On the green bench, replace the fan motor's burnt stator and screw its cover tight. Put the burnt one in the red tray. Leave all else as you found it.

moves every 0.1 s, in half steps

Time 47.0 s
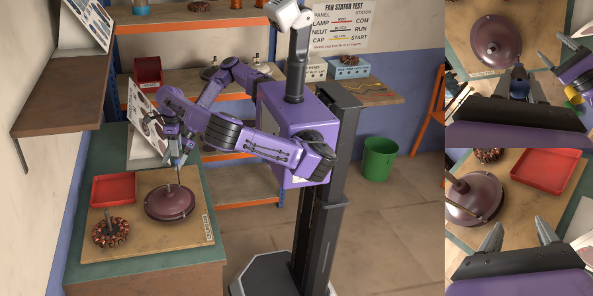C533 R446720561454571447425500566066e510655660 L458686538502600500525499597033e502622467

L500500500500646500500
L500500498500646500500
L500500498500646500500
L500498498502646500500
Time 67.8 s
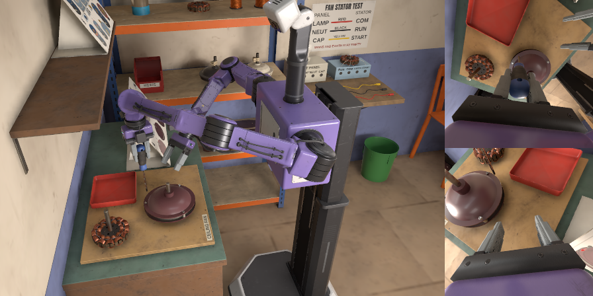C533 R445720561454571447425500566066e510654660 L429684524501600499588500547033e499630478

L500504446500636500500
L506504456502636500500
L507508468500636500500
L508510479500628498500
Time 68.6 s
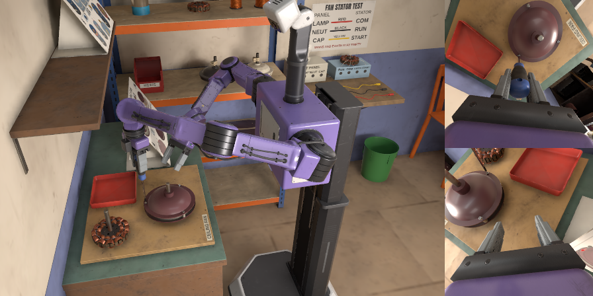C533 R445720561454571447425500566066e510654660 L429686513499600499566500425033e500628467

hold
L498502498500500500500
L498504498
L498508498
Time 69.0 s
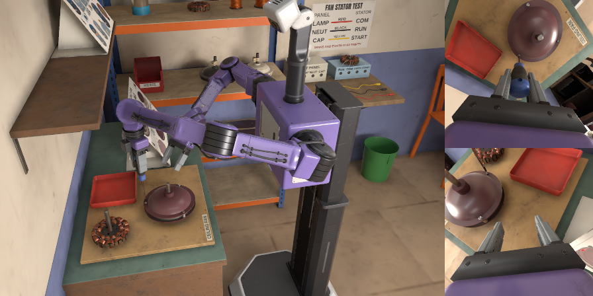C533 R446720561454571447425500566066e510654660 L429686513499600499565499424033e500629467

L500510500
L500512500
L502510500500494500500
L502506500500454500500
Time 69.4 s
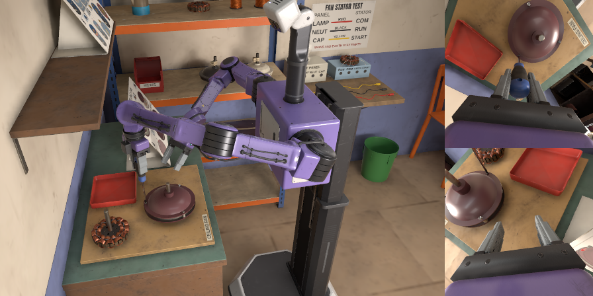C533 R446720561454571447425500566066e510654660 L429688513499600499566500425033e500629467

L502506500500408500500
L500506500500372498500
L500506500500362498500
L500506500498360498500
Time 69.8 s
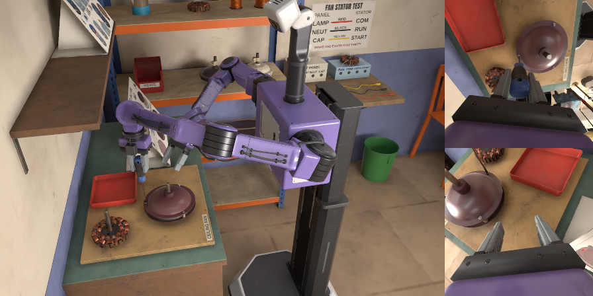C533 R446720561454571447425500566066e510654660 L429688513500600499600500491033e499630467

L502506500498360498500
L502504500498360500500e500500502
L502504500500360500500
L502504500500360500500
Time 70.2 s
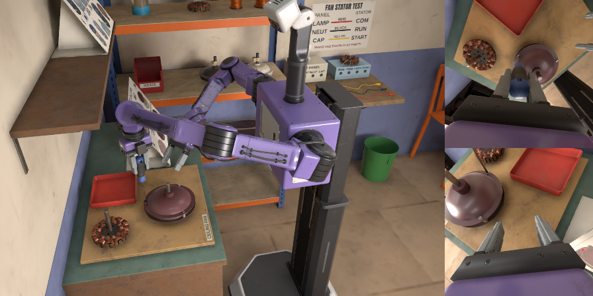C533 R446720561454571447425500566066e510655660 L430688513501600500572500569033e499630468

L500504500500360498500
L500504502498362498500
L500504502498362498500
L502504502498360500500
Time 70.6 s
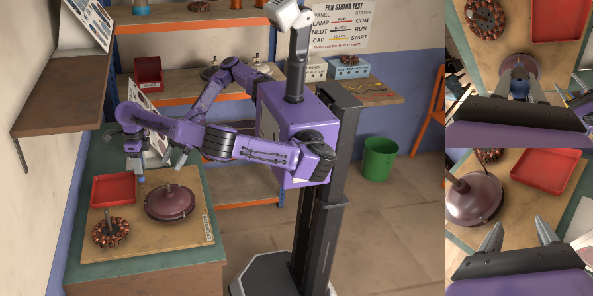C533 R446720561454571447425500566066e510655660 L429688513501600500506500600033e499630467

L500504500500360500500
L500504500500360500500
L498504500500362498500e500500500
L500504500500360498500
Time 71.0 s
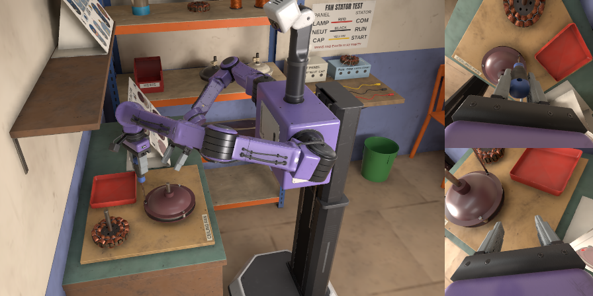C533 R446720561454571447425500566066e510654660 L429688513500600501428499570033e499631466

L500504500500360498500
L500504500498360500500
L498504500500362498500
L498504500500360498500
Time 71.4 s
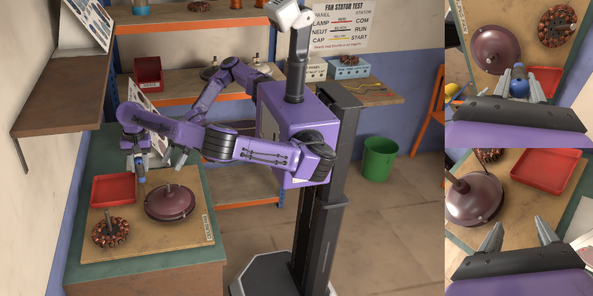C533 R446720561454571447425500566066e510654660 L429688513499600501400499491033e499630466

L498502500500368500500
L500498500500408500500
L500490500500462500500
L500490500500536500500
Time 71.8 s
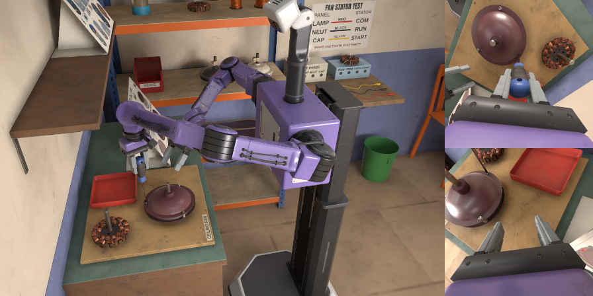C533 R445720561454571447425500566066e510654660 L429687513499600501422500437033e499630465

L500490500500596500500
L502496500500632500500
L502498500500644500500
L502500500502644500500
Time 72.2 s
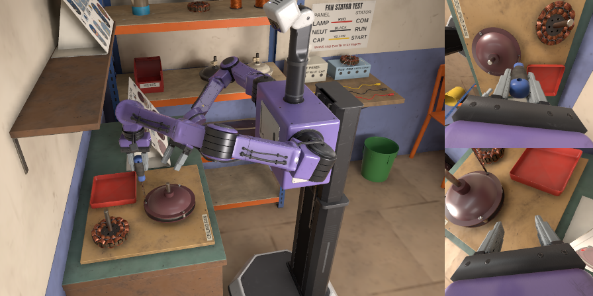C533 R446720561454571447425500566066e510654660 L429687513500600501400500510033e499630466

L500500500502644500500
L500498500502644500500
L502498500500646502500
L502498500500646502500
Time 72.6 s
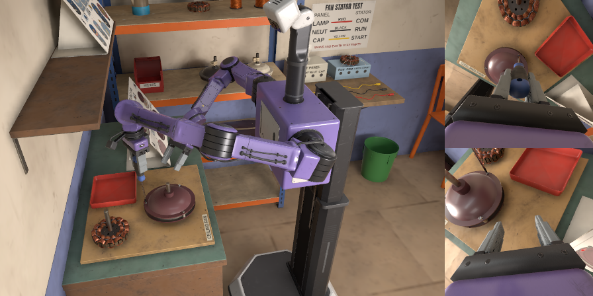C533 R445720561454571447425500566066e510654660 L429686513501600501445500584033e499630467

L502500500502646502500
L500500498502644500500
L500500498502646500500
L500500498500646500500
